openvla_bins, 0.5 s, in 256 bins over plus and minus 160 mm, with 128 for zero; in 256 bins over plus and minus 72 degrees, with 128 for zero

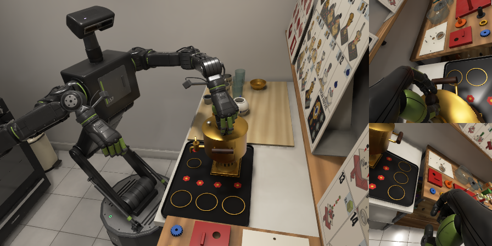R -231 107 909, 12 82 56, 83 23 -51, 8, tips 17 31 106, 18 64 108, 7 43 74, -10 41 66, -22 39 60. L 137 22 969, 11 81 58, -34 -51 79, 19, tips 16 -31 124, 24 -63 125, 6 -66 125, -10 -40 59, -21 -40 53. Base. Camera 827, -12 -82 -56

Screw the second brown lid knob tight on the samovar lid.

128 128 128 128 128 128 20 128 128 128 128 128 128 128 128 128 128 128 128 128 128 128 128 128 128 128 129 129 10 127 130 129 128 127 128 129 127 129 127 127 128 128 127 128 128 128 128
